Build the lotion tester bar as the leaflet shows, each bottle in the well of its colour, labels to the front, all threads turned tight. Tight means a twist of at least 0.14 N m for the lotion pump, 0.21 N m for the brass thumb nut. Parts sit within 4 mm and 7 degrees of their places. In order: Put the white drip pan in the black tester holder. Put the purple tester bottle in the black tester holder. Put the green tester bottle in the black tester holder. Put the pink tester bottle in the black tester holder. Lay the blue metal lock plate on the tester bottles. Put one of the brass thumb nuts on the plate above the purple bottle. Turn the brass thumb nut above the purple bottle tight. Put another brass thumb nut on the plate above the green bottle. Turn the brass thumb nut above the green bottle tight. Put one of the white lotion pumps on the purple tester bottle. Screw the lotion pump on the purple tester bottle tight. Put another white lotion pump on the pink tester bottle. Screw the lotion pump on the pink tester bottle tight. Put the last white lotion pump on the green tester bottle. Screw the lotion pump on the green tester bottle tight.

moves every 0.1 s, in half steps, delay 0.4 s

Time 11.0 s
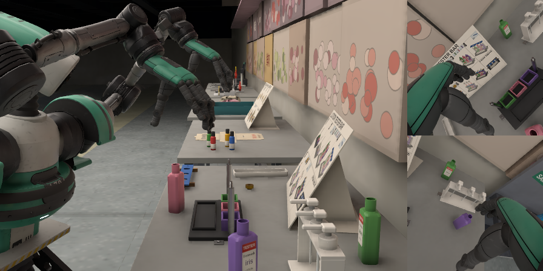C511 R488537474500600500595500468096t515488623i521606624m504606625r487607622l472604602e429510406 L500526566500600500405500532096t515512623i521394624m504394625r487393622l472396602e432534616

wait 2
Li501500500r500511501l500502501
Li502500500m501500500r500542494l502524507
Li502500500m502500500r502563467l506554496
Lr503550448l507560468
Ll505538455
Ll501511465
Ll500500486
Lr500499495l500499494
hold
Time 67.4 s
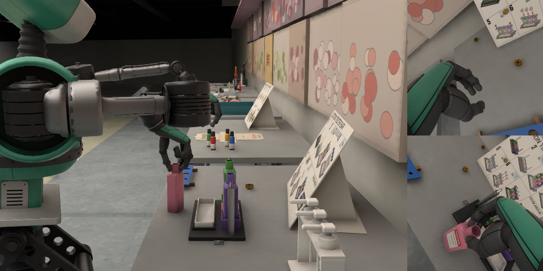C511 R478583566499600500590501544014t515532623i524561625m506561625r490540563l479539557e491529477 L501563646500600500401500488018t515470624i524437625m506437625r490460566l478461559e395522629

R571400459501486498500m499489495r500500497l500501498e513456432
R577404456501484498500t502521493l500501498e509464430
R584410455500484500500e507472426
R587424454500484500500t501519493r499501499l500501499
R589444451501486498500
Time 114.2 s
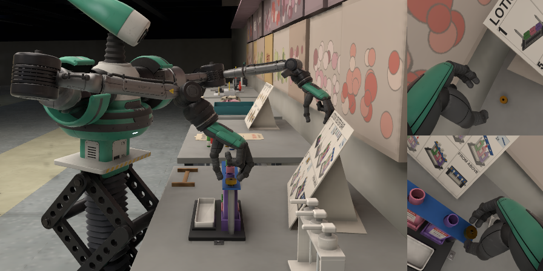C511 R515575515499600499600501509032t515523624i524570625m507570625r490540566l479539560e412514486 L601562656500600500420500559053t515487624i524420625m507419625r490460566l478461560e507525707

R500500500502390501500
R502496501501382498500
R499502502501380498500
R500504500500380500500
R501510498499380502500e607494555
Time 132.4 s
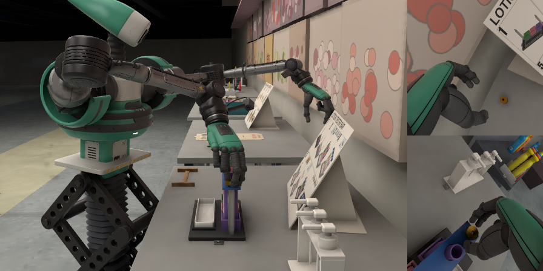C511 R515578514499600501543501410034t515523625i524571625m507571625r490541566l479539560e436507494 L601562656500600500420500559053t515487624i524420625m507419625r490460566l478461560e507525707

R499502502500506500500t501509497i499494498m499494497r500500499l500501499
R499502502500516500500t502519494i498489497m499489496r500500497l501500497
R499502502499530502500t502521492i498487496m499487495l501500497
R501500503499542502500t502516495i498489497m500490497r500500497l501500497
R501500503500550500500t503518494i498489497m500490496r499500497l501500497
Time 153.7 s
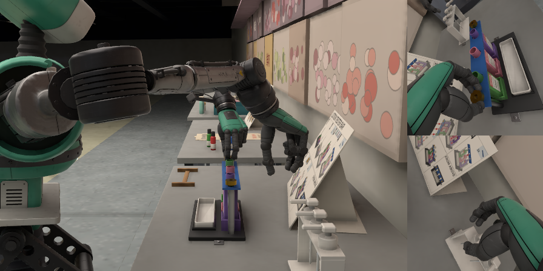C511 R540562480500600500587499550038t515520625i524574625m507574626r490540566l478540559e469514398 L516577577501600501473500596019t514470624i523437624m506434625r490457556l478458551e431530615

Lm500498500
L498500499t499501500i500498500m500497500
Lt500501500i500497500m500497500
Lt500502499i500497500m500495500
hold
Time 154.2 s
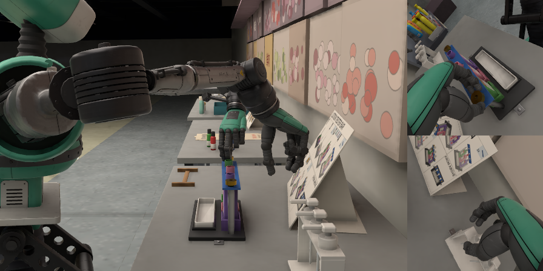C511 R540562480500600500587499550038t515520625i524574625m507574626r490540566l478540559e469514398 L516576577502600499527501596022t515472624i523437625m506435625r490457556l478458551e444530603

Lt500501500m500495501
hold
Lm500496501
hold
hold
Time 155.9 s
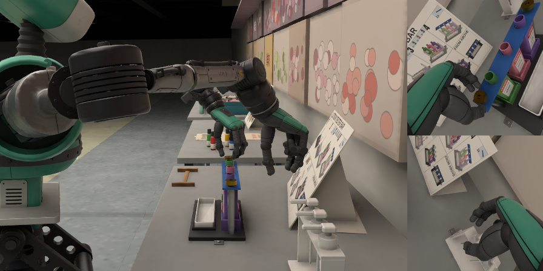C511 R540562479500600500587499550038t515520625i524574625m507574626r490540566l478540559e469514398 L516575577501600502415500552032t514477624i523430625m506429625r490459562l479461557e420524622

L502498501502390501500r500500502
L501500498502386501500e573486451
L501500498500386500500
L500498500500386500500e580484430
L500500500501386503500
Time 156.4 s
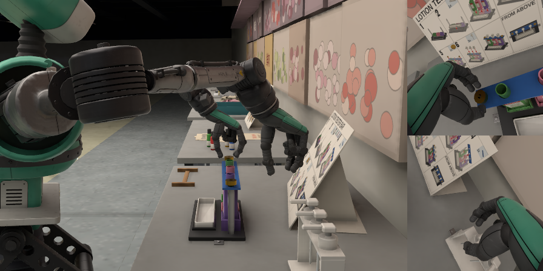C511 R540562480500600500587499550038t515520625i524574625m507574626r490540566l478540559e469514398 L516575577500600501405500470032t514477624i523430625m506430625r490459565l479461559e422521621

L501506498501386503500e574490415
L497514496500392504500t501497500i500503500m500502500e563484416
L498510499501430503500t501495500i500505500m500504500e536478442
Li500505500m500505500e516482472
L499500502500498500500t500496500i500504500m500505500
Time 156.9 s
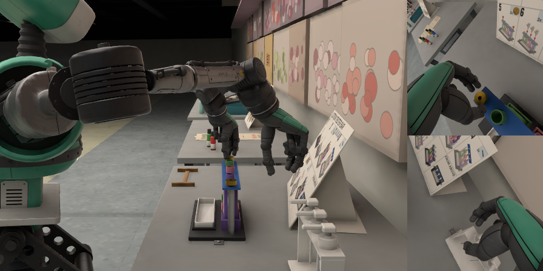C511 R540562480500600500587499550038t515520625i524574625m507574626r490540566l478540559e469514398 L517575577501600500472500404032t514477624i523430625m506430625r490459566l479461559e440518606

L499500502500510500500t500496499i500502499m500501499e495484502
L500500500500528500500t501486496i499506498m500504498r500500498l500500498e489484512
L498500499500548500500t502478493i499510497m499508497r500500497
L499500502500574500500t502480493m499507497l501500497
L498500503500596500500t501481494i499511497m500508497r500500497
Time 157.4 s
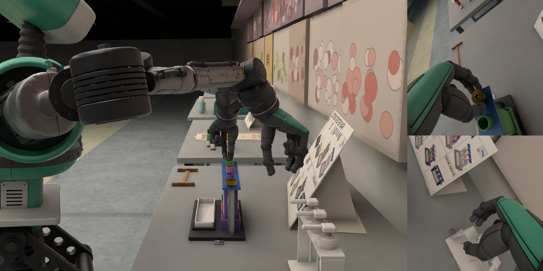C511 R540562479500600500587499550038t515520625i524574625m507574626r490540566l478540559e469514398 L517577577500600500512500401023t515473625i523435626m506435625r490459566l479461559e448515594

L498500503500608500500m500507498r500500497l501499498
L498500503500612500500t501482495m500506498l500500498
L499500502500612500500t500484495i499509497m500505498r500500497l500500498e426508564
L499500502500610500500t500485496i499508498l500500498
L499500502498608499500t500486496m500504499r500499497l500499498
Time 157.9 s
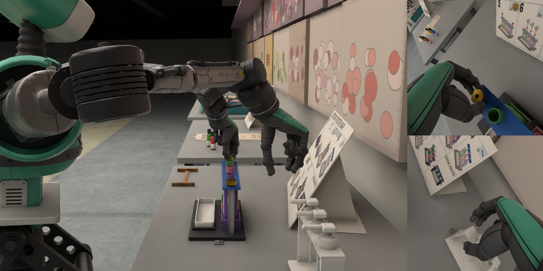C511 R540562479500600501587499550038t515520625i524574625m506574626r490540566l478540559e469514398 L517577577500600501455501411019t516470624i524436625m506437624r490460562l479461556e441511603

L499502502498604499500t500488497i498507498m500504499l500499498e448518535
L500500500498598499500t500489497m500504499
L500500500498590499500t500490497m500504499r499499498l500499499
L502502501498586499500l500499499
L502500501498586499500i500507498r500499499
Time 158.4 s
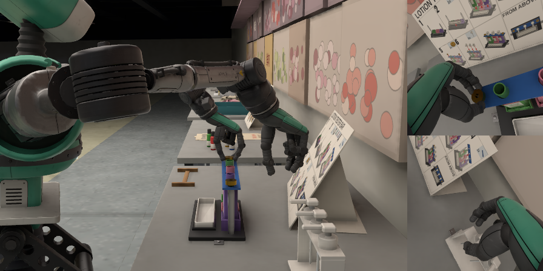C511 R540562480500600501587499550038t515520625i524574625m507574626r490540566l478540559e469514398 L516577577500600502401500485020t516470624i524435625m506436624r490459558l479460553e424514619

L500500500500590500500t500489497r500499499e524556493
L500500500500596500500
L500502500500604500500t500488497i499507498
L500500500500610500500
L500500500500612500500
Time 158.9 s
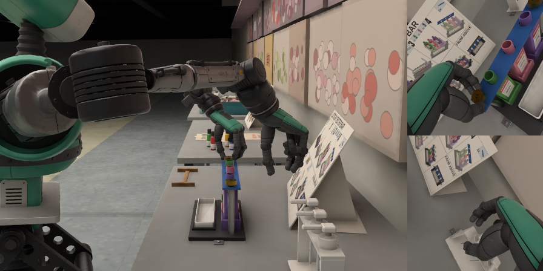C511 R540562480500600500587499550038t515520625i524574625m507574626r490540566l478540559e469514398 L517577577500600501420500560020t516471624i524435625m506436625r490458556l478458551e420520622

L498500499500598500500t500489497e584504427
L499500497500578500500t500490497i499506498
L498498499500550500500t500495499i499503499m500501499
Lt500499500i500499500m500499500
Lt500501500i500498500m500498500
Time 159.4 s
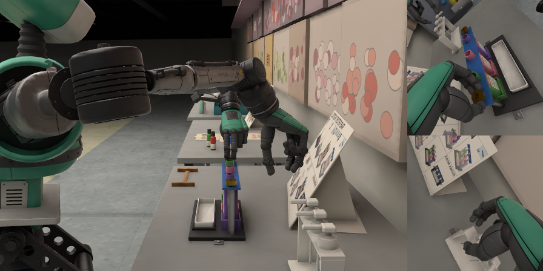C511 R540562480500600500587499550038t515520625i524574625m507574626r490540566l478540559e469514398 L517577577501600500498500600020t515471624i524436625m506436625r490457556l478458551e435530612

Li500498500m500497500
Lt500501499i500497500m500496500
L500500500503500499500t500503499i500496500m500495500
Lt500503500m500494501
Lm500494501
Lm501494501
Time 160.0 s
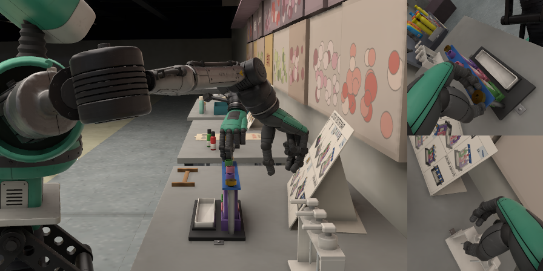C511 R540562480500600500587499550038t515520625i524574625m507574626r490540566l478540559e469514398 L517577577501600498527501596024t515473624i524434625m506436624r490457556l478458551e444530602

Lm501494502
Lt500499500
hold
hold
L501496498502456501500m500496501
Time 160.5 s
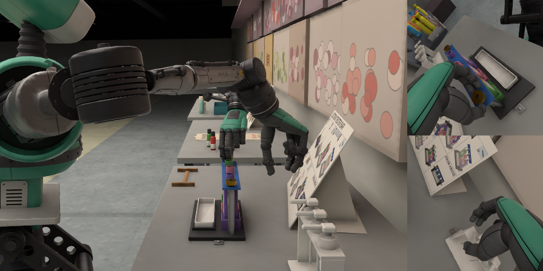C511 R540562480500600500587499550038t515520625i524574625m507574626r490540566l478540559e469514398 L516576577502600499527500596031t515476624i524430625m506432624r490457556l478458551e444530602

L501488498502412501500e426490576
L497488501502388501500e406484587
L496492503500388500500t500501500m500501500r500501502l500501501e407480572
L497500501498390499500m500503499r500501503l500501503e419482556
L500496500499394497500r500502507l500501503
L499498497499400497500m500501500r500501506l501501505
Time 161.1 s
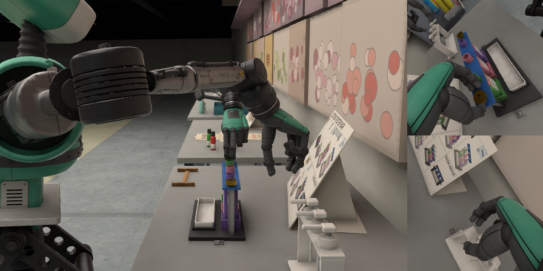C511 R540562479500600501587500550038t515520625i524574625m507574626r490540566l478540559e469514398 L517575576501600501490499599032t515476624i524430625m507427626r490457556l478458551e438529609

L499498497499406497500
L498498499498408499500r500500502l500500503
L500498500500408500500r500500502l500500502
L502498501500406500500r500500502
L503500499500398500500r500500502
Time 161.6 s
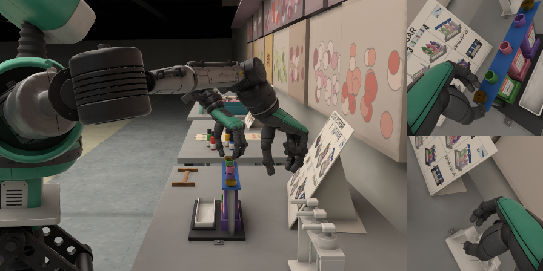C511 R540562480500600501587499550038t515520625i524574625m507574626r490540566l478540559e469514398 L517575577500600502415500552032t515476624i524430625m507430625r490460563l478460556e420523622

L501500498500392500500l500500501
L501498498500388500500
L500498500502386501500
L500500500501384503500l501501501e579490432
L501502498501386503500e577490424
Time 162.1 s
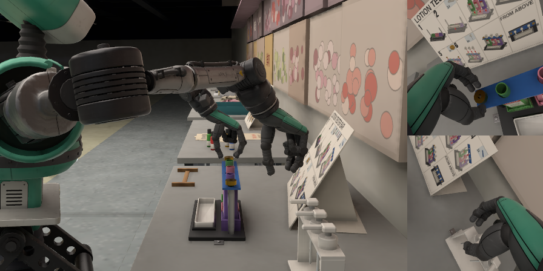C511 R540562480500600500587499550038t515520625i524574625m507574626r490540566l478540559e469514398 L516575577500600501404500471032t515476624i524430625m507429625r490460566l478460558e422518620

L501506498501386503500
L497514496501392503500t500499500i500501500m500502500e563498419
L497512498501426503500t500496500i500504500m500505500e539490442
L500504500500468500500m500505500e515488474
L497502501500496500500t500497500i500504500m500505500
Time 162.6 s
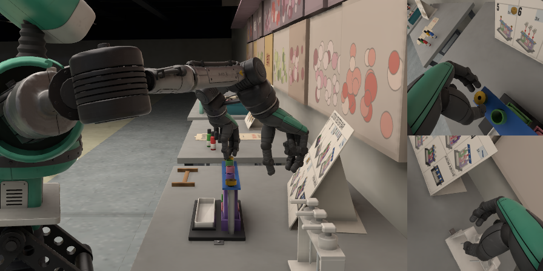C511 R540562480500600500587499550038t515520625i524574625m507574626r490540566l478540559e469514398 L517575577501600500470500405032t515476624i524430625m507429625r490460566l479461560e440516606

L497500501500508500500t500497500i500504500
L499500502500526500500t500498500i499500500m500502499
L500500500500546500500t501488497i499504499m499506498r500500498l500499498
L500500500500572500500t501479493i499508497m499509496r500500497l501500497
L499500502500594500500i499509497r500500497l501500497e445480561
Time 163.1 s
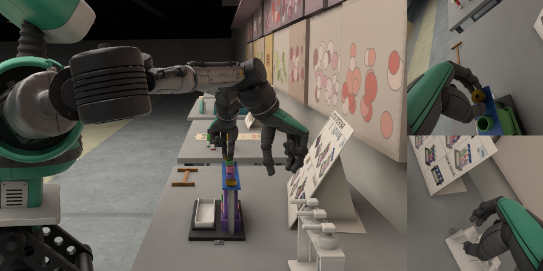C511 R540562480500600500587499550038t515520625i524574625m507574626r490540566l478540559e469514398 L517577576500600500512500401023t515473624i524434625m507435626r490460566l479461560e448515595

L498500503500608500500t500481494i499509498m500510496r500500497l501500497
L496500503500610500500t500482494i499508498r500500497
L498500503500610500500t499483495m500509497r500500497l500500498e423504565
L499500502500612500500t499484495i499507498m500508497r500500497l500500498
L499500502500610500500t498486496i499506498l500500498
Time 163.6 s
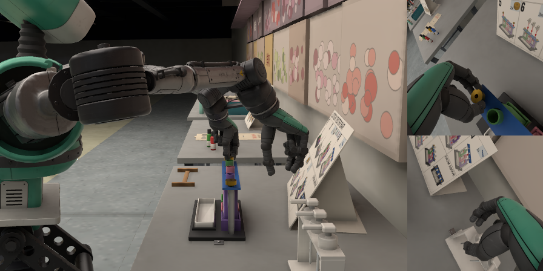C511 R540562479500600501587499550038t515520625i524574625m507574626r490540566l478540559e469514398 L517577576500600500456500410019t517470624i523436624m506436625r490460563l479461557e441513603

L499500502498608499500t498487497i499505499m500507498r500499497l500499498e445518538
L499500502498600499500t498488497m500507498l500499498
L499500502498592499500t498489497
L501500503498586499500t498491498i499505499m500506498r499499499l500499499
L502500501498586499500t499492498i500504499
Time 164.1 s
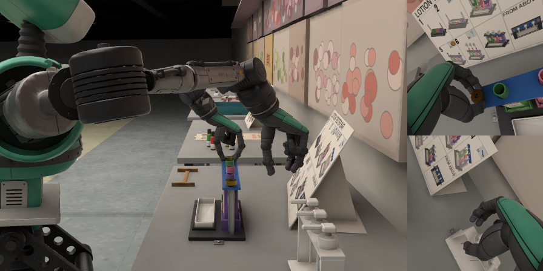C511 R540562479500600501587499550038t515520625i524574625m507574626r490540566l478540559e469514398 L517577577499600502403500475019t516470624i524436625m506436625r490460559l479461554e424514618

L502500501498588499500t499493498i500503499m500505498r500499499l500499499e524560493
L502500501498596499500r500499499
L501502503497604501500t499493498i499502499
L502500501499610502500i499503499r500499499
L501500498499612502500t499492498i499504499m500506498
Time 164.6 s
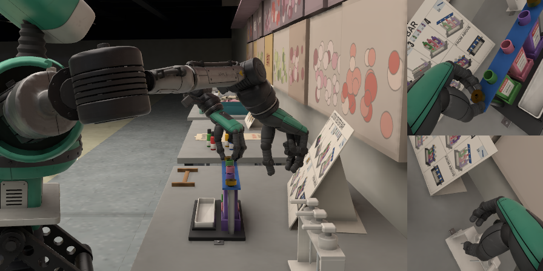C511 R540562479500600501587499550038t515520625i524574625m507574626r490540566l478540559e469514398 L516577577501600502420499560020t515471624i524436625m507435626r490459557l478459551e420520622

L501500498499598502500t499490497i499505498m499507497
L499498497497578501500i499505499m499506498
L499498497499548502500t499496499i500502500m500503499
L499498497500522500500t500501500i500499500m501499500
Li500499500m501498500
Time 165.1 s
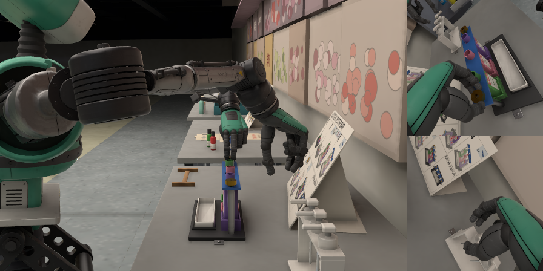C511 R540562480500600500587499550038t515520625i524574625m507574626r490540566l478540559e469514398 L517577577502600501499499600021t516471624i523436625m507435625r490457556l478458551e435531612

Lt499501500i500498500m501497500
Lt499502500i500497500m500496500
Lt499503500i500496500m500494500
Li500498500m500493501
Lm501492501
Lm501492501
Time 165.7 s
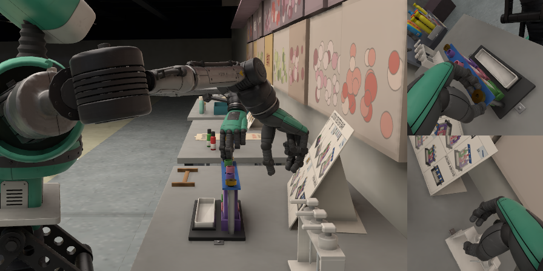C511 R540562480500600500587499550038t515520625i524574625m507574626r490540566l478540559e469514398 L517577577502600500527500596023t517473624i523434625m506436625r490457556l478458551e444531602

Lm501492501
Lm501491501
Lm501491502
hold
Lm500492502
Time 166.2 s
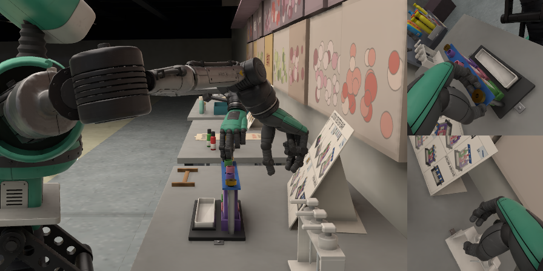C511 R540562480500600500587499550038t515520625i524574625m507574626r490540566l478540559e469514398 L517577577502600499527500596028t516476624i523431625m507434624r490457556l478458551e444531602

Lm500493502
L499502497501488503500
L499494497501448503500e459494546
L499490497502410501500
L498490499500390500500m500496501
L497494501498386499500m499503499r500501502l500501501e412484568
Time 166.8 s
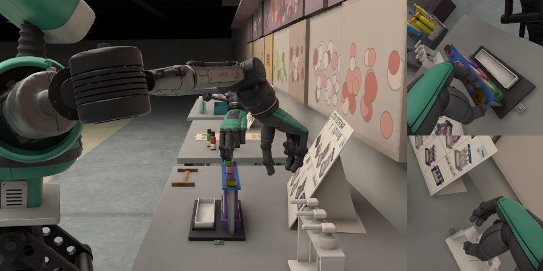C511 R540562480500600500587499550038t515520625i524574625m507574626r490540566l478540559e469514398 L517576577502600499527500596030t516476624i523431625m507430625r490457556l478458551e444531602

L498498499498390499500i500499500m499505499r500502506l500502505
L498498499498394499500t499501500r500501504l500501504
L499500497498400499500m500503499r500502504l501502504
L501498498498406499500r500501505l501501504e476462510
L499498497498408499500l501500504
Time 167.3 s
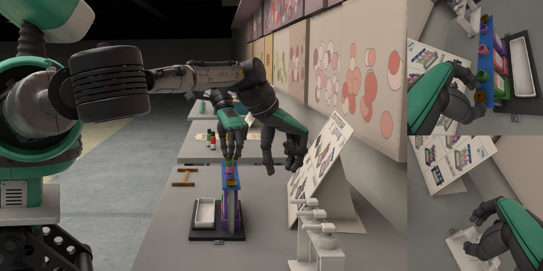C511 R539562480500600501587499550038t515520625i524574625m507574626r490540566l478540559e469514398 L517575577501600502449499586033t516476624i523431625m507426626r490458557l478459551e428529617

L500498500500408500500r500499503e510490494
L500500500500404500500
L502500501500396500500r500500501l500500501
L503498499500390500500
L501498498500386500500e574486449
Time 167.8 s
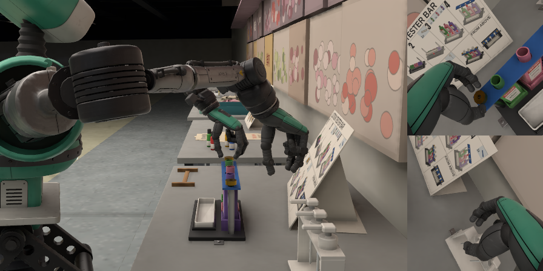C511 R540562480500600500587499550038t515520625i524574625m507574626r490540566l478540559e469514398 L516575577500600501402500519032t515477624i524430625m506430625r490460565l479461559e419521622

L499500497502384501500
L500498500501384503500e582484426
L500502500501386503500
L500506500501386503500e570498420
L497514496501396503500t500497500i500503500m500503500e558486420
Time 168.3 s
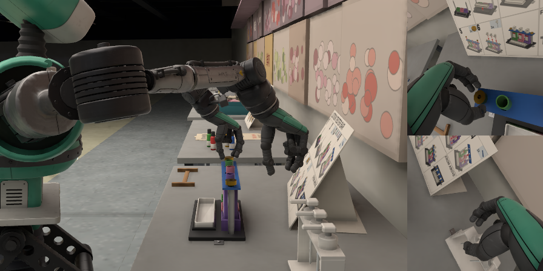C511 R540562480500600500587499550038t515520625i524574625m507574626r490540566l478540559e469514398 L517575577501600500426501433032t515477624i523430625m506430625r490460566l479461560e430520616

L497510496499434502500t500496500i500504500m500504500e536474442
L498504499500474500500t500496500i500504500m500504500e515482474
L497502501500500500500t500496500i500504500m500504500
L497502501499512502500t500501500i501500500m500501500e497486501
L498500499499528502500t501493498i500503499m500503499r500500499l500500499
